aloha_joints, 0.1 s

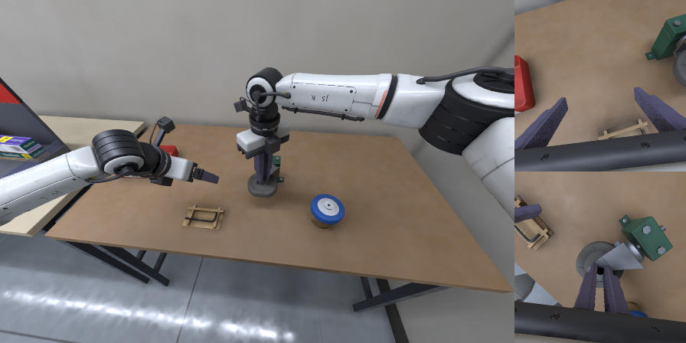R joints 97 10 -99 74 -81 85 -152, 508 -17 127, 0 0 -100, 57 -82 0, 12. L joints 60 55 -64 121 -129 74 47, 524 190 117, 55 -16 -82, -28 -96 0, 121. Torso joints 391. Base. Head 0 46. Camera 150 0 521, 69 0 -72, 0 -100 0
[1.051, 0.955, -1.123, 2.115, -2.255, 1.295, 0.814, 0.94, 1.696, 0.172, -1.727, 1.293, -1.412, 1.480, -2.651, 0.10, 0.391, 0.000, 0.000, 0.000, -0.001, 0.804]

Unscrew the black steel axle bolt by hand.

[1.051, 0.955, -1.124, 2.114, -2.256, 1.294, 0.814, 0.94, 1.690, 0.173, -1.718, 1.293, -1.421, 1.487, -2.831, 0.06, 0.391, 0.000, 0.000, 0.000, 0.000, 0.804]
